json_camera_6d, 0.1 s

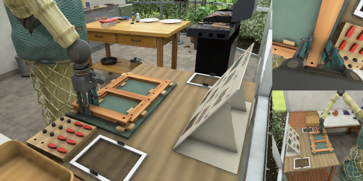R -191 65 820, 5 88 48, -52 43 -74, 39. Base. Camera 493, -5 -88 -48
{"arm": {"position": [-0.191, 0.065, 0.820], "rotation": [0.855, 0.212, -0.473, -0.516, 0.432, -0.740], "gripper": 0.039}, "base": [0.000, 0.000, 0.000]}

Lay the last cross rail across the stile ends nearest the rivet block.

{"arm": {"position": [-0.190, 0.074, 0.825], "rotation": [0.855, 0.211, -0.473, -0.516, 0.432, -0.740], "gripper": 0.025}, "base": [0.000, 0.000, 0.000]}
